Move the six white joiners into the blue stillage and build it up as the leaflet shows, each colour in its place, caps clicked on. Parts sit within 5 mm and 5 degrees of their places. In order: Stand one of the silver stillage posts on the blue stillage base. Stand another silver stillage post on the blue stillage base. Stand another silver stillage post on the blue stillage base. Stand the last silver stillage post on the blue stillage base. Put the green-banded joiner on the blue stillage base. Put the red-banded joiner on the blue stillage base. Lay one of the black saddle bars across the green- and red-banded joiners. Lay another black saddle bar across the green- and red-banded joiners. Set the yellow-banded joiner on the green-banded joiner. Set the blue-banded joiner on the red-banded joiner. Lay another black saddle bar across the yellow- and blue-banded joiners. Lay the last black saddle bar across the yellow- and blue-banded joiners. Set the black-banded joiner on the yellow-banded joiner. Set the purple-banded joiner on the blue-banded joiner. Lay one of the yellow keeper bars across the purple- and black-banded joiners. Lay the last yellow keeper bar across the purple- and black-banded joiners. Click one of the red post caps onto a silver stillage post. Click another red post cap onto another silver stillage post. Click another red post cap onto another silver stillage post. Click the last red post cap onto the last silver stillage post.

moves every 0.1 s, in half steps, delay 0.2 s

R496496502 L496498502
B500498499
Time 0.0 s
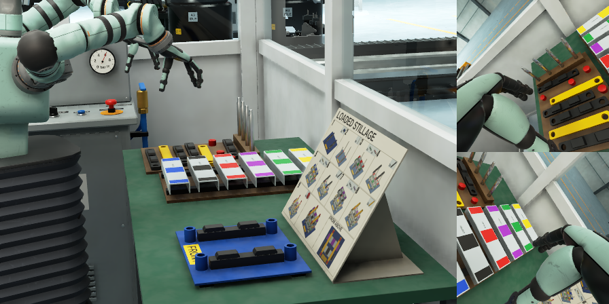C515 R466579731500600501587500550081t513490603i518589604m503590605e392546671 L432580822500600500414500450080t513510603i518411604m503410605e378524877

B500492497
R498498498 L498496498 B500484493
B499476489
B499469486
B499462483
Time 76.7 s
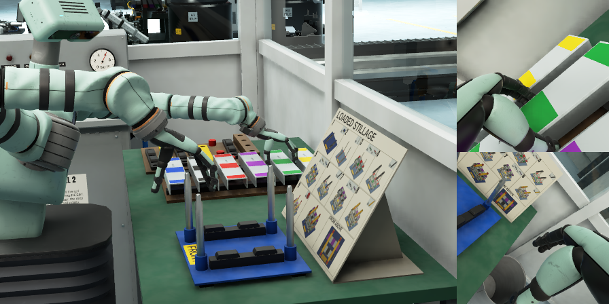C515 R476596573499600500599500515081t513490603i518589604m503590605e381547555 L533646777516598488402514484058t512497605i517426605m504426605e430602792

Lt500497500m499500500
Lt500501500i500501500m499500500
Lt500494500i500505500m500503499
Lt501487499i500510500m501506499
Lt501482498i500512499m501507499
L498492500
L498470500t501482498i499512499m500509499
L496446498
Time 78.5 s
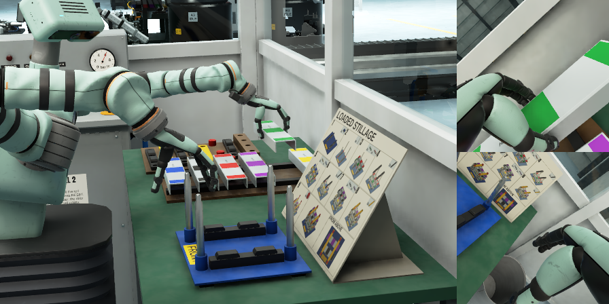C515 R476596573499600500599500515081t513490603i518589604m503590605e381547555 L525615752516598489403514483051t513493605i518430605m504430605e434587792

L469458405
L469464405
L467472403
L467480401
L467486401498500500500
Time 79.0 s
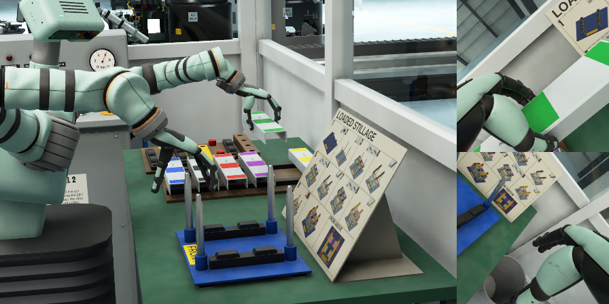C515 R476596573499600500599501515081t513490603i518589604m503590605e381547555 L517604726516598489402514483051t513493605i518430605m504430605e444581784

L467490401
L467494401
L467496403
L465500403
L465504403
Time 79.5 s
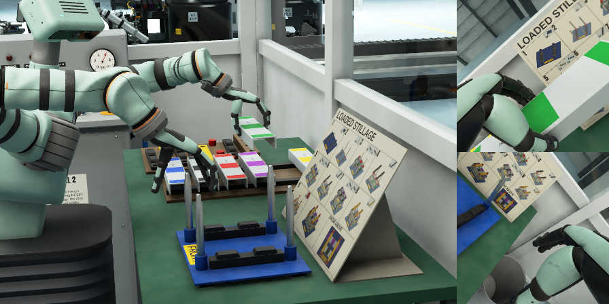C515 R476596572499600500599501515081t513490603i518589604m503590605e381547555 L510602701516598489403514482051t513493605i518430605m504430605e453576771

L467510403
L467518405
L469526407
L468532411
L470540416498498500500
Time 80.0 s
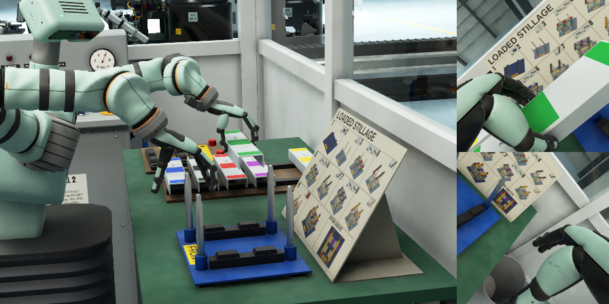C515 R476596572499600500599500515081t513490603i518589604m503590605e381547555 L501606673516598489403514482051t513493605i518430605m504430605e462571749

L472548418
L472554420
L471558424
L475558432
L478556442
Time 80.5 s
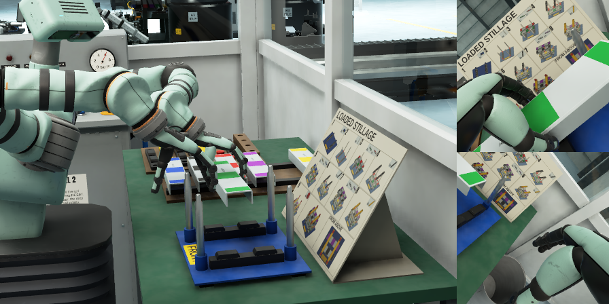C515 R476596572499600500599500515081t513490603i518589604m503590605e381547555 L494619649516598489403514481051t513493605i518430605m504430605e464575724

L485552463
L491546483
L494528496
hold
hold
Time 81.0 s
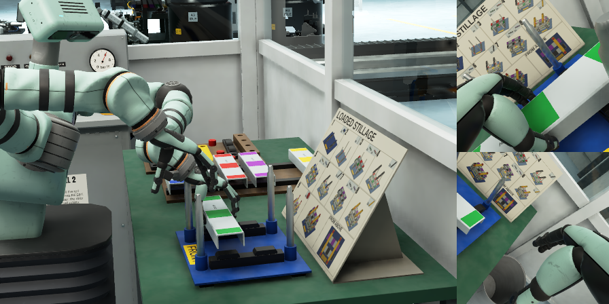C515 R476596572499600501599500515081t513490603i518589604m503590605e381547555 L489636635516598489403514481051t513494605i518430605m504430605e462585710

hold
hold
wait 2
L498494504
hold
hold
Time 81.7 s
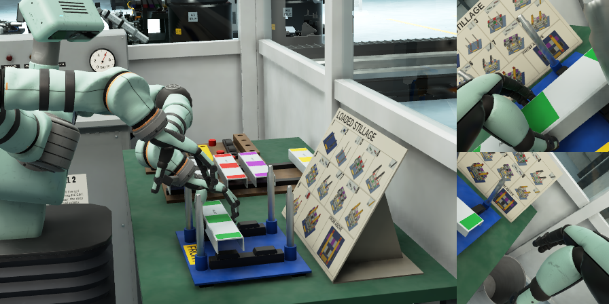C515 R476596572499600501599500515081t513490603i518589604m503590605e381547555 L489637635516598488403514481051t513493605i518430605m504430605e462586710

L498496502
hold
L498504502502500502500
L500518504504500504500
L502526504
L500524502
L496516502
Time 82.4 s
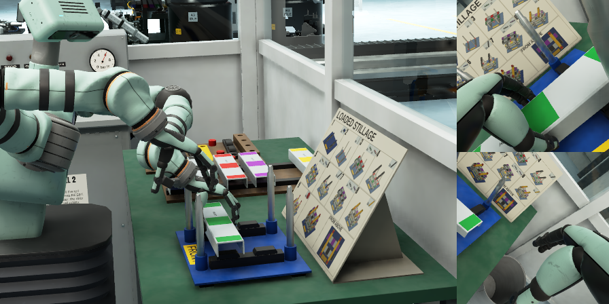C515 R476596572499600501599500515081t513490603i518589604m503590605e381547555 L489639635514598490402512482051t513493605i518430605m504430605e462587710

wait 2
L498496502t500485499i500508500m499505499
Lt500495500i500503500m500502500
L498494502t500501500i500499500m500499500
Lt500501500i500499500
Lt500501500i500498500m500498500
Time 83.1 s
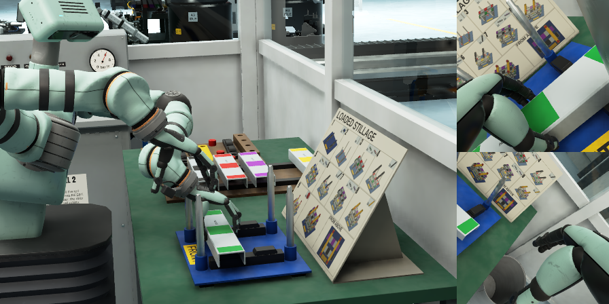C515 R476596572499600501599500515081t513490603i518589604m503590605e381547555 L490643635514599490402512482052t513494605i518429605m503429605e462589710

L498490502t500502500i500498500m500497500
L498464502t500504500i500495500m500495500
L498436506
L498422528500500502500t500501500
L500422554
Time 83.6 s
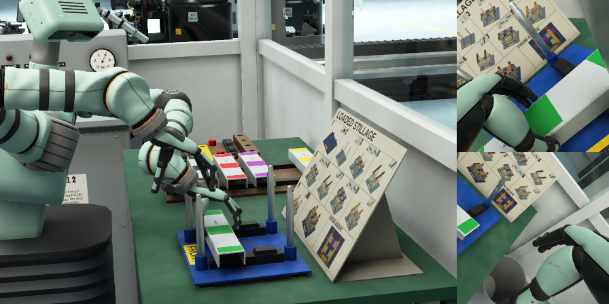C515 R476596572499600501599500515081t513490603i518589604m503590605e381547555 L490640635514598490402512482059t513497605i518426605m503426605e462588710

L502436580500500502500
L503452596
L503460602500500504500
L502460604e495484600
L500460604502500504500e489490601
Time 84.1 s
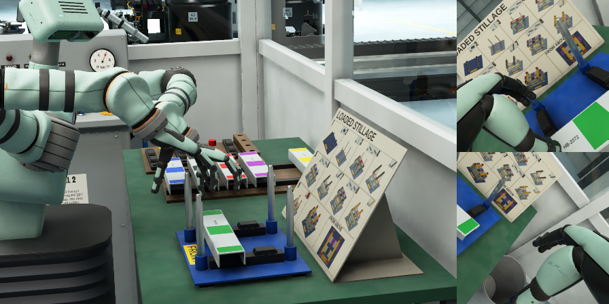C515 R476596573499600501599500515081t513490603i518589604m503590605e381547555 L490621654513599489402511482063t513499605i518423605m503423605e465575733

L500460604
L502464604502500504500
L504466607
L502474608500500504500
L502484610
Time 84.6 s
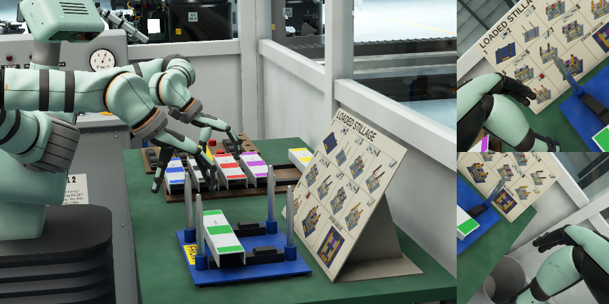C515 R476596572500600501599500515081t513490603i518589604m503590605e381548555 L491612680510599489402508483063t513499605i518423605m503423605e460572756

L502494610e441524592
L502506608502500504500
L502518606500500504500
L502528604
L503536602500500502500
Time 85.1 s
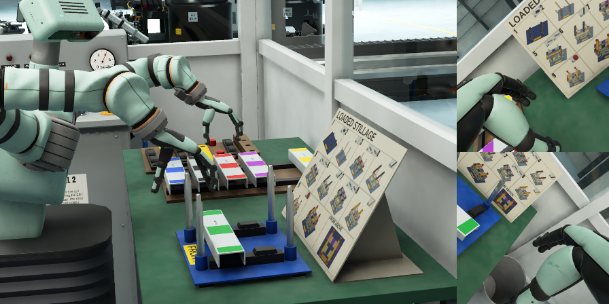C515 R476596573500600501599500515081t513490603i518589604m503590605e381548555 L492609709508599488402505483063t513499605i518423605m503423605e445576782

L503540600500500504500
L501542598
L501544598500500502500
L503544598500500502500
L503544596500500502500
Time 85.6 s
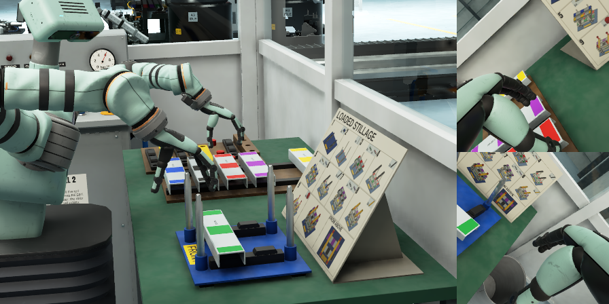C515 R476596573500600501599500515081t513490603i518589604m503590605e381548555 L493621740505599487401503483063t513499605i518423605m503423605e418583801

L501542590
L500538584500500502500
L501532574
L500524558
L500512532
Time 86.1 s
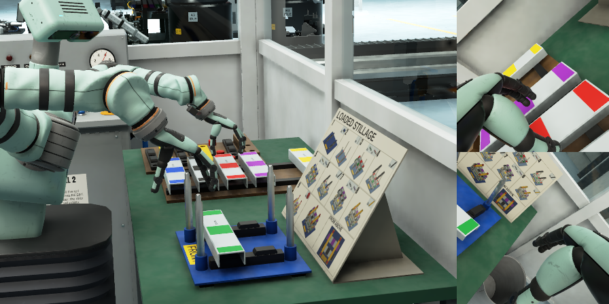C515 R476596573500600501599500515081t513490603i518589604m503590605e381548555 L494632763503599486401500484063t513499605i518423605m503423605e407582805

L499502510
hold
hold
hold
L498496498500500502500
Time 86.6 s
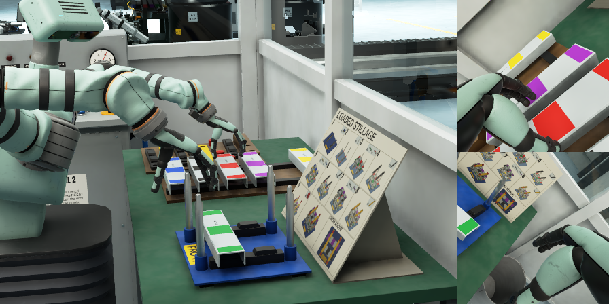C515 R476596573499600500599500515081t513490603i518589604m503590605e381548555 L495636771503599486401500484063t513499605i518423605m503423605e404582806

L498498496
hold
hold
hold
L498518500
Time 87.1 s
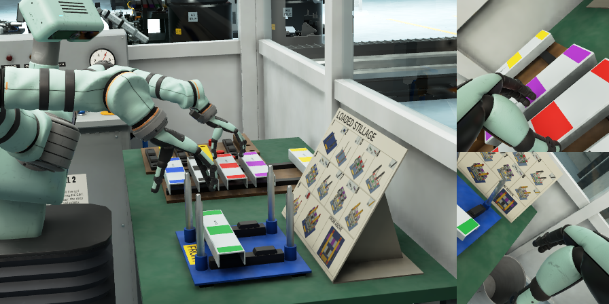C515 R476596573499600500599500515081t513490603i518589604m503590605e381548555 L495636771502599486401499484063t513499605i518423605m503423605e404583806

L498540500
L498542500
L500532500
L498518500
L498504498
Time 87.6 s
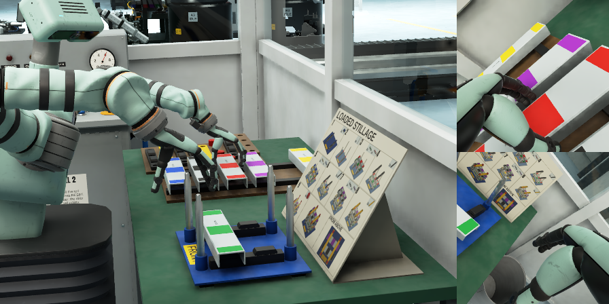C515 R476596573499600500599500515081t513490603i518589604m503590605e381548555 L495645771502599486401499484063t513499605i518423605m503423605e405587806

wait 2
Lm500499500
hold
Lt500495500i500505500m500505500
hold
L498498502i500505500m500505500
Lt500496500i500505500m500499500
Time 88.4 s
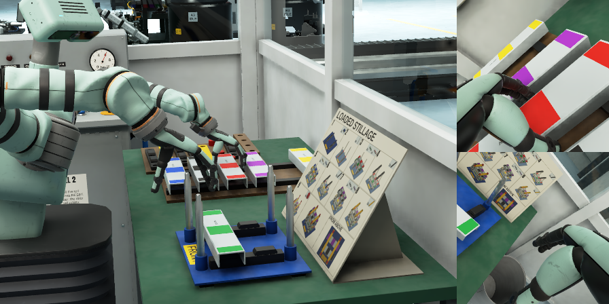C515 R476596573499600500599500515081t513490603i518589604m503590605e381548555 L495646770502599486401499484061t513498605i518424605m503424605e405588805

Lt500499500i499500500
Lt500494500i500504500m500503500
Lt500487499i500508499m500506499
Lt501482498i500513499m500508499
L498484500m500506499
L498458500t501481498i499513499m500508499
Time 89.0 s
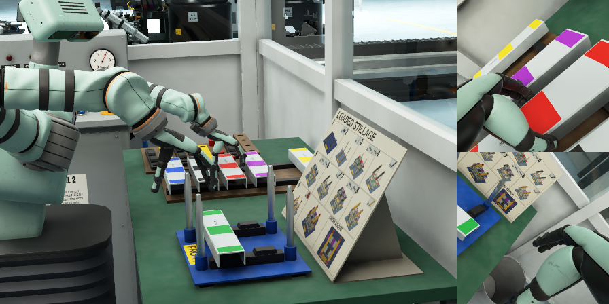C515 R476596573500600500599500515081t513490603i518589604m503590605e381548555 L495646771502599486401499484051t513492605i518429605m503428605e405588805

L499438492500500498500
L497430480
L495438456
L493454425
L495464405500498500500
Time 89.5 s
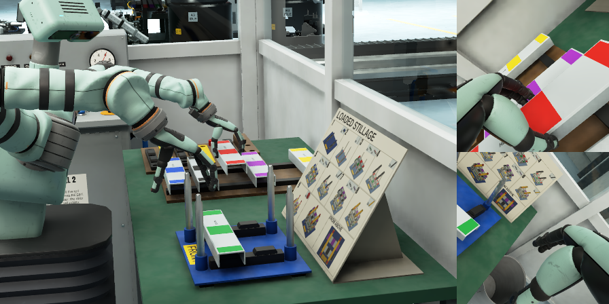C515 R476596573500600500599500515081t513490603i518589604m503590605e381548555 L495633768503599486401500483050t513493605i517429605m503429605e405583806

L495466399
L493466397
L493466397
L491466399
L491466399
